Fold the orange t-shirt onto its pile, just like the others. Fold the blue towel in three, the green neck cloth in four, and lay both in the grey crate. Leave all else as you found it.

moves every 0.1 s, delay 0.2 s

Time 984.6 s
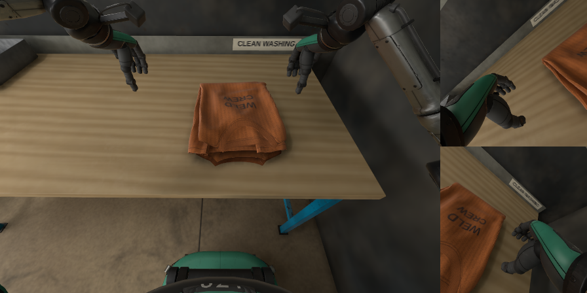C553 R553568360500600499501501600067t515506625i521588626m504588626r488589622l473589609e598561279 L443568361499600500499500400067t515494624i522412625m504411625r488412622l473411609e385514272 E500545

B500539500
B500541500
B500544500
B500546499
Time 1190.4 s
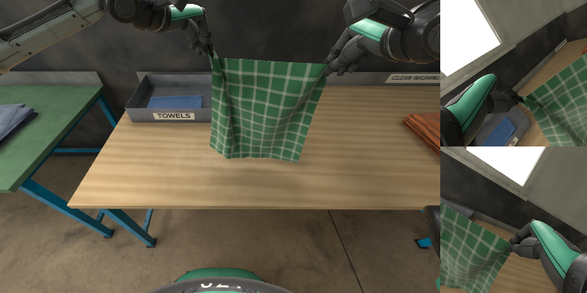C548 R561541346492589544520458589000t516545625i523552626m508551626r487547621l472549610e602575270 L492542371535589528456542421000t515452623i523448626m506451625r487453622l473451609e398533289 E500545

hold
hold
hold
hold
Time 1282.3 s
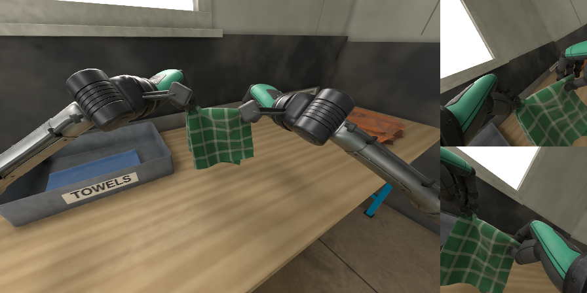C532 R517542357471574560491435576000t517541623i519556626m505555625r487549622l472551610e600564275 L482535357530573562489567426000t517460625i520446627m504451626r487453622l473451609e396557275 E500520

hold
hold
hold
hold
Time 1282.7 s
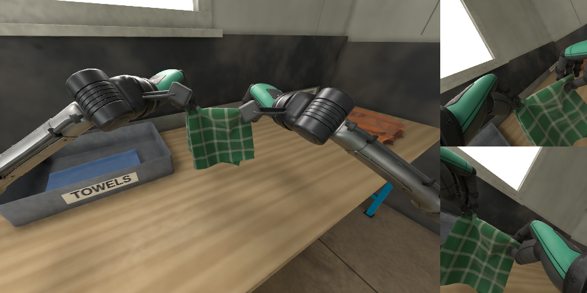C532 R517542357471574560490435576000t517541623i519556626m505555625r487549622l472551610e600564274 L482535357530573562489567426000t517460625i520446627m504451626r487453622l473451609e396557275 E500520

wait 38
B500500501
B499498505
B498494512
R500499499 B496490519
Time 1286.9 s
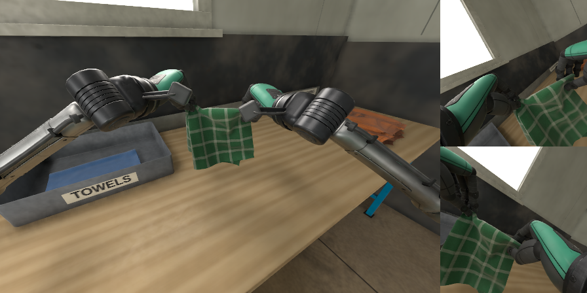C532 R517542357471574560490435576000t517541623i519556626m505555625r487549622l472551610e600564274 L482535357530573562489567426000t517460625i520446627m504451626r487453622l473451609e396557275 E500520

B495487525
B494483531
B494480537
B493477544
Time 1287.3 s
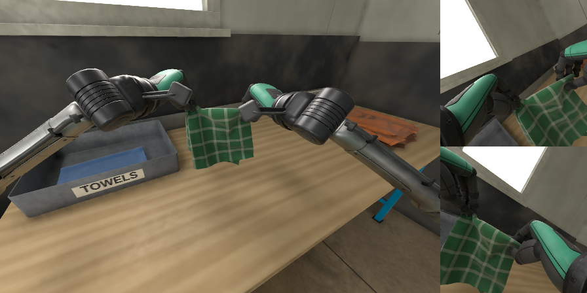C532 R517541357471574560490435576000t517541623i519556626m505555625r487549622l472551610e600564276 L482535357530573562489567426000t517460625i520446627m504451626r487453622l473451609e397557274 E500520

B492474550
B491471555
B490469559
B489466564
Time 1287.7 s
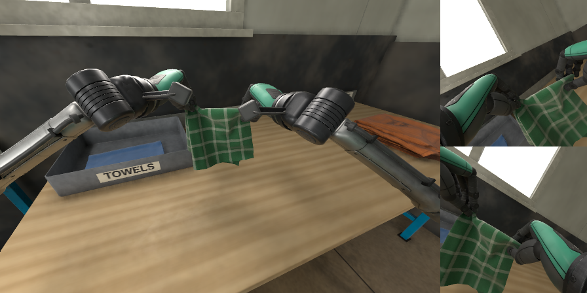C532 R517542357471575560490435576000t517541623i519556626m505555625r487549622l472551610e600564274 L482535357530573562489567426000t517460625i520446627m504451626r487453622l473451609e397557275 E500520

B489464569
B489462573
B488460575
B488458578
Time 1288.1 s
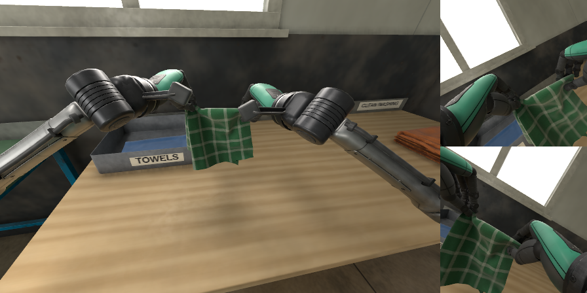C532 R517541357471574560490435576000t517541623i519556626m505554625r487549622l472551610e600564275 L482535357530573562489567426000t517460625i520446627m504451626r487453622l473451609e397557275 E500520

B488457581
B487457583
B487456583
B487455584
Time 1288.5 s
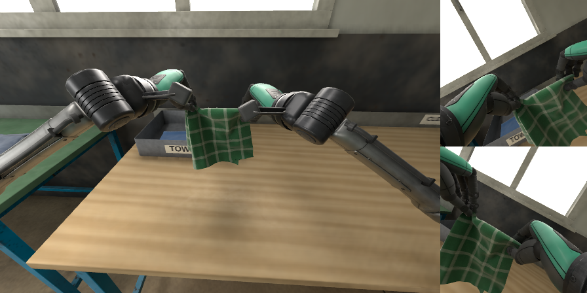C532 R517541357471574560490435576000t518541623i519556626m505554624r487549622l472551610e599564277 L482535357530573562489567426000t517460625i520446627m504451626r487453622l473451609e397557271 E500520

B487455585
B487456584
Rt502533482 B487456583
B488457582
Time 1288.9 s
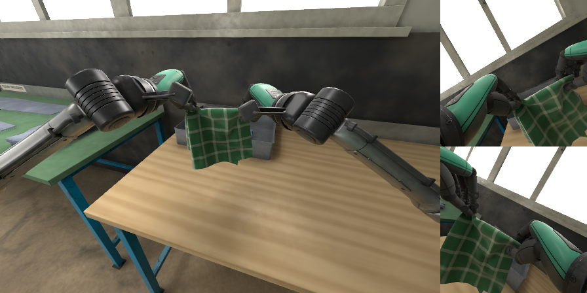C532 R517541357471574560490435576000t518541623i519556626m505554624r487549622l472551610e599564275 L482535357530573562489567426000t517460625i520446627m504451625r487453622l473451609e396557275 E500520

B488458580
Ri500478490 B488459577
B488460574
B489462571
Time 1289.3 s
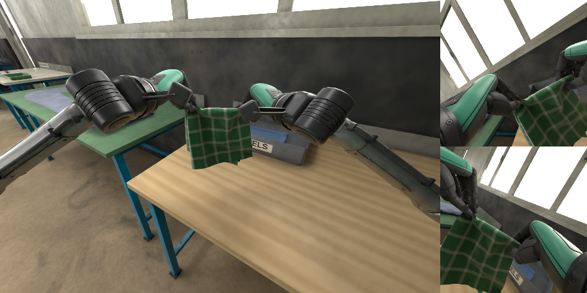C532 R517541357471574560490435576000t518541623i519556626m505554624r487549622l472551610e599564275 L482535357530573562489567426000t517460625i520446627m504451625r487453622l473451609e396557275 E500520

Rt500533482i496478490m500490496 B489465567
B490467563
Rl501499500 B491470558
Rt500533482i497476490r500499500 B491472553
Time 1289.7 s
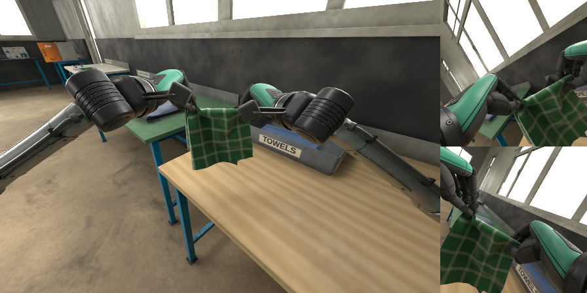C532 R517541357471574560490435576000t520541623i523557626m504553624r487549622l472551610e599564276 L482535357530573562489567426000t517460625i520446627m504451625r487453622l473451609e396557272 E500520

B492475547
Ri498475489m501491496 B493478542
Rt500532482r500499500l500499500 B494482536
Ri499474488 B494485529
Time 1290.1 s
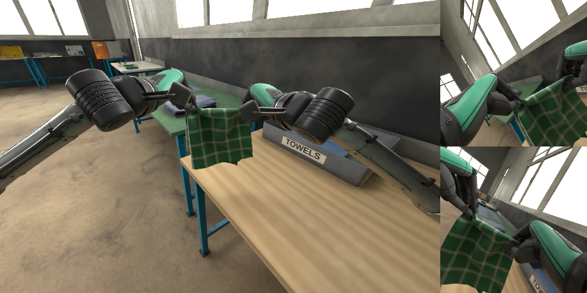C532 R517541357471574560490435576000t520543623i521558627m504552624r487548622l473550610e599564275 L482535357530573562489567426000t517460625i520446627m504451625r487453622l473451609e396557276 E500520

B496488523
Rm500491495 B497492516
B498495509
hold
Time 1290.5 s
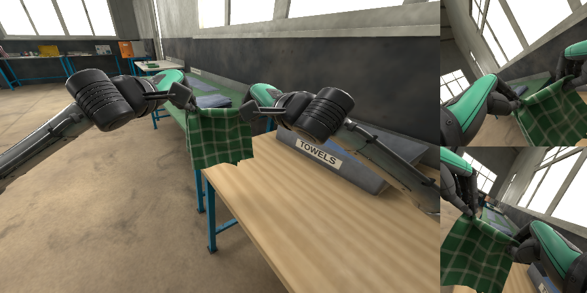C532 R517541357471574560490435576000t520543623i520558627m504551625r487547622l473549610e599564275 L482535357530573562489567426000t517460625i520446627m504451625r487453622l473451609e396557275 E500520

hold
hold
hold
hold
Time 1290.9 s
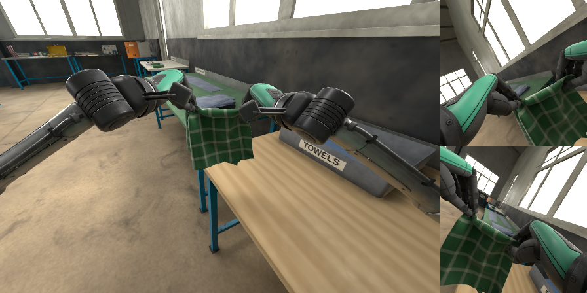C532 R517541357471574560490435576000t520544623i520558627m503550624r487547622l473549610e599564275 L482535357530573562489567426000t517460625i520446627m504451625r487453622l473451609e396557275 E500520

hold
hold
hold
hold
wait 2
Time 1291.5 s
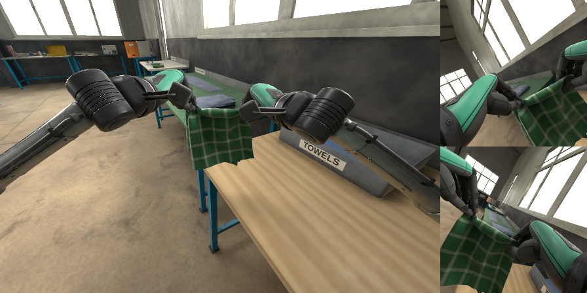C532 R517541357471574560490435576000t520544623i520558627m503550624r487547622l473549610e599564275 L482535357530573562489567426000t517460625i520446627m504451625r487453622l473451609e397557275 E500520

hold
R500501506500498500500 L500501504500498500500
R500502512500497500500 L499503509500497500500
R500503516501496500500 L499504513500496500500
R499504518501495500500 L499505514500495500500
R499505520501494500500 L499505514500494500500
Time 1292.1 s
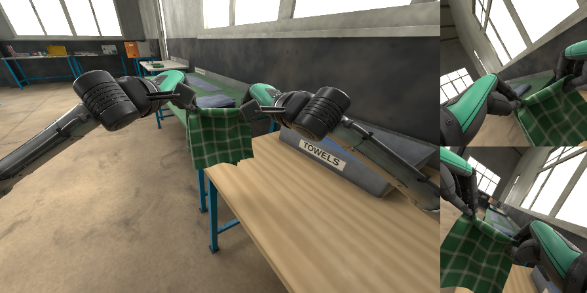C532 R516542361468574559487435575000t520544623i520558627m503550624r487547622l473549610e599564275 L482536360528573563492567426000t517460625i520446627m504451625r487453622l473451609e398557277 E500520

R499506521501494500500 L499506515500493500500
R499508522501494501500 L499508516500493500500
R499509523500493500500 L500509516500493500500
R499510523500493500500 L500510515500493500500
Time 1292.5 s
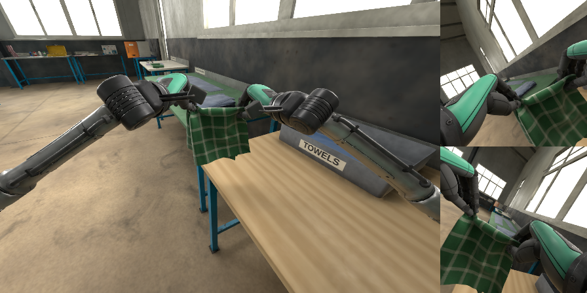C532 R516545370463574557481434573000t520544623i520558627m503550624r487547622l473549610e597563276 L481539367522573565499567425000t517460625i520446627m504451625r487453622l473451609e403559280 E500520

R499510523501493500500 L501510514501492500500
R498511523501493500500 L501510513501492501500
R498511522501493500500 L501511512500492500500t500478491i500517493
R498512521501492500500 L501511511500492500500t500480492i500516494
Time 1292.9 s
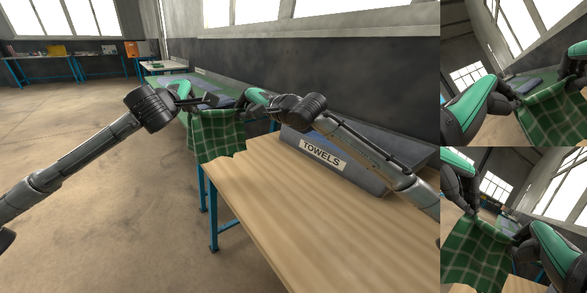C532 R515550381457573553473434570000t521544623i520558627m503550624r487547622l473549610e595561279 L481544373514573567508567426000t517460625i520446627m504451625r487453622l473451609e409561283 E500520

R499512521501491501500 L502512510500492500500e512501506
R499512520500492501500 L502512509500492500500
R499512518500493500500 L502511508500492500500
R498513516500493499500 L502512507500492500500
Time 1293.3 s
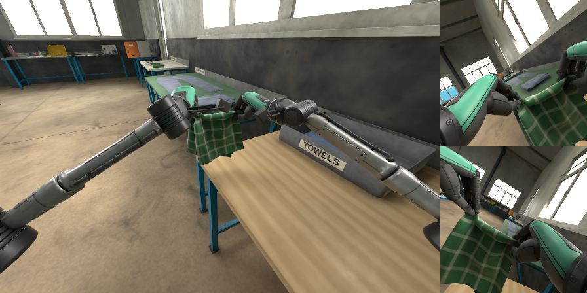C532 R514555390450573547465433566000t521544623i520558627m503549624r487547622l473549610e591558283 L481549378506573568516567428000t518460625i522447627m504451626r487453622l473451609e414562285 E500520

R499512515500493500500 L502511506500493500500
R499511512500494500500 L502510504500494500500
R498509509500495500500 L501508503500496500500
R498505505501497500500 L501504501500498501500
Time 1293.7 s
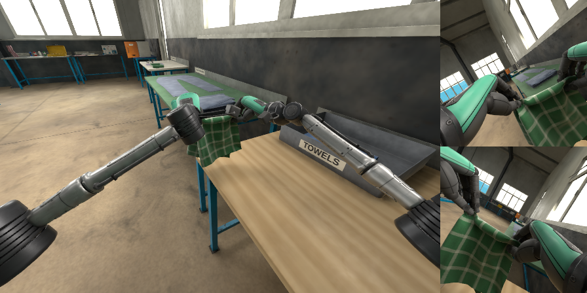C532 R513560396446573542459433562000t521544623i520558627m503549623r487547622l473549610e584559286 L482554381500573569523567429000t518460625i522447627m504451626r487453622l473451609e419563287 E500520

hold
hold
hold
hold
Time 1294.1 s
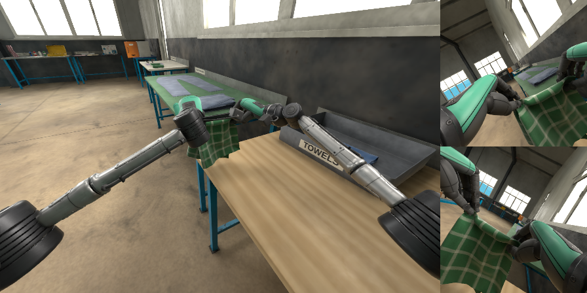C532 R513562398445572541457433560000t521544623i520558627m503549623r487547622l473549610e579560288 L482555381497573568525567430000t518460625i522447627m504451626r487453622l473451609e421564287 E500520

hold
hold
L499500500
hold
hold
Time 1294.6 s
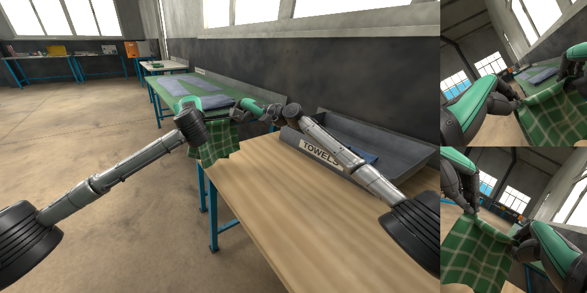C532 R513562398445572541457433560000t521544623i520558627m503549623r487547622l473549610e579560288 L482555381497573568525567430000t518460625i522447627m504451626r487453622l473451609e421564287 E500520

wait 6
R501503499 L501503498
R501507498499499500500 L502507497
R502509497 L502510496
R502509496 L503511495500499499500
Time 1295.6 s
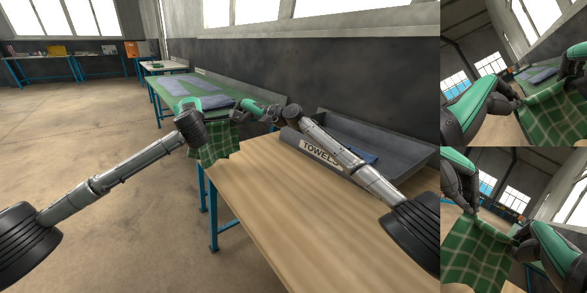C532 R513563397445573541457433560000t521544623i520558627m503549623r487547622l473549610e579561288 L482557381497573568525567430000t518460625i522447627m504451626r487453622l473451609e421565287 E500520

R502509495 L503511494
R503510495 L504510493
R503510494500500499500e508503496 L504510493
R503509493 L504509492
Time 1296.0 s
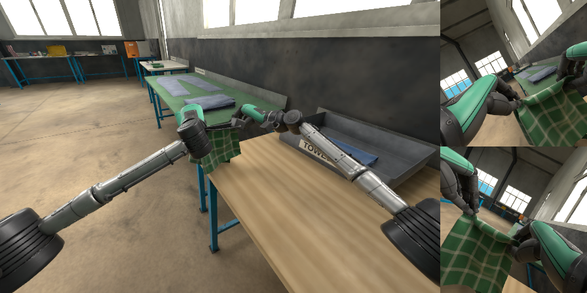C532 R514567396444573540457433560000t521544623i520558627m503549623r487547622l473549610e580563286 L483561379497573569526567430000t518460625i522447627m504451626r487453622l473451609e421567286 E500520

R504507492 L505508490e498502498
R505507490499499500500 L507507488499500500500
R506506489 L507506486
R507507488499500499500 L508507485499500499500
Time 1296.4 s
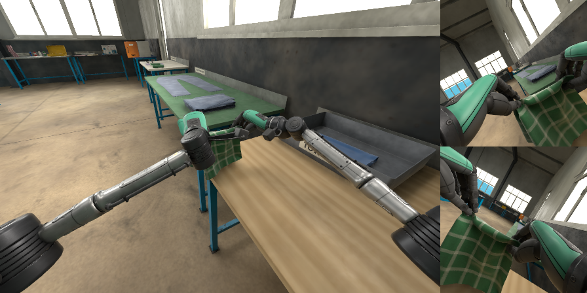C532 R515571393445573540456434560000t521544623i520558627m503549623r487547622l473549610e584565284 L485565375497573568526567430000t518460625i522447627m504451626r487453622l473451609e420569285 E500520

R507506486499500499500 L508507485499500499500
R507506485 L509506484
R508506486499500500500 L509507484499500500500
R508506486498500499500 L509508484498500500500
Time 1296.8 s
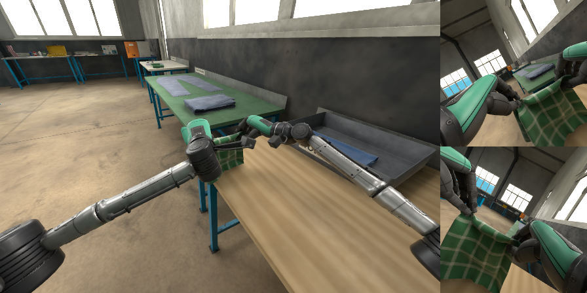C532 R518574387446574539455435561000t521544623i520558627m503549623r487547622l473549610e590567280 L489568369498574567527565429000t518460625i522447627m504451626r487453622l473451609e421572284 E500520

R507509487 L509510485
R507509487 L508511486e502504498
R506510488 L507512486499500499500e501504498
R506510488499499500500 L507512486
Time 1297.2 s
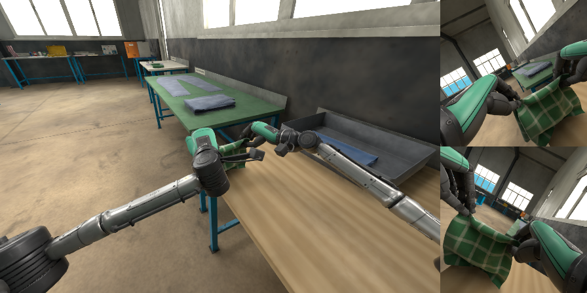C532 R522578381447576538454436562000t521544623i520558627m503549623r487547622l473549610e597569274 L493573361498575566527564428000t518460625i522447627m504451626r487453622l473451609e422575283 E500520

R506512488 L507514487499500500500
R507512489499500499500 L507515487
R506514488 L508514487499500500500
R506513488e510501490 L508514487
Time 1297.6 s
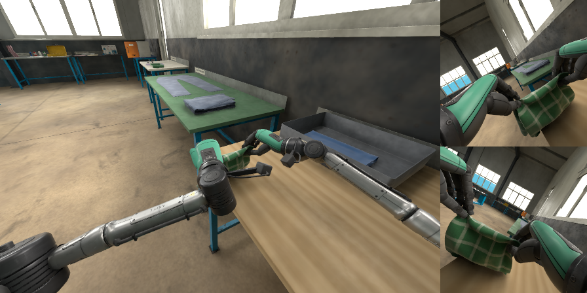C532 R524583376447576537454437563000t521544623i520558627m503549623r487547622l473549610e599570271 L496578356499576565527563427000t518460625i522447627m504451626r487453622l473451609e423577281 E500520

R506512488499500500500 L507514487499500500500
R506512488 L507514487
R506512489499500499500 L507514486498500499500
R506511489499499499500 L507513487
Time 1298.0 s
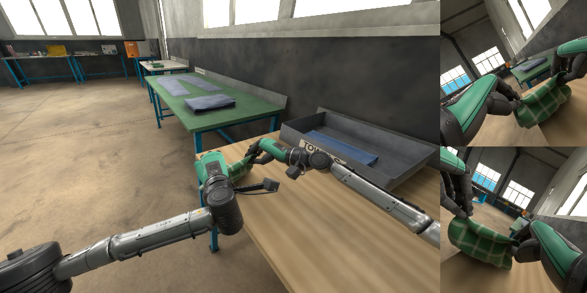C532 R527588371447577536454438564000t521544623i520558627m503549623r487547622l473549610e604571266 L499584350499576564527562427000t518460625i522447627m504451626r487453622l473451609e425580279 E500520

R506512488499499499500 L507513487e503504497
R506512488498500499500 L507513487499500500500
R506512489 L507512488498500499500
R506512489499500499500 L507513488
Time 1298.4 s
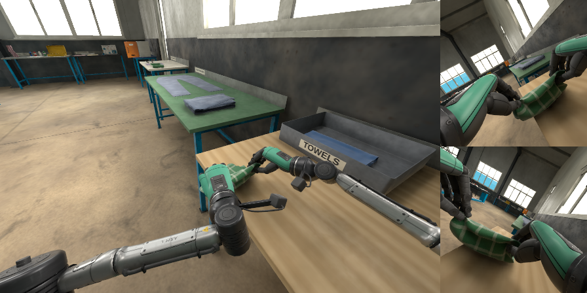C532 R530594366448578535453440564000t521544623i520558627m503549623r487547622l473549610e606572262 L502591344499578563528561426000t518460625i522447627m504451626r487453622l473451609e426583278 E500520

R505510489499500499500 L507512488498500500500
R506509489498500499500 L506511488
R506508489 L506510488498500500500
R506507489499499499500 L506509488498500499500
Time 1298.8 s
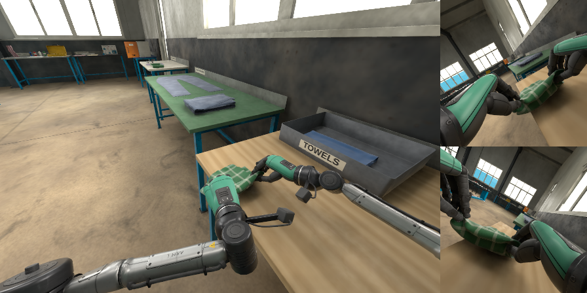C532 R533599361450580534452442566000t521544623i520558627m503549623r487547622l473549610e610572257 L505597338500579561528559424000t518460625i522447627m504451626r487453622l473451609e429587275 E500520

R505504490499499499500 L506508489
R505503490498500499500 L506508489499500499500
R505502490498500499500 L506508490498500499500e504502499
R505502490498500499500 L506506490498500500500
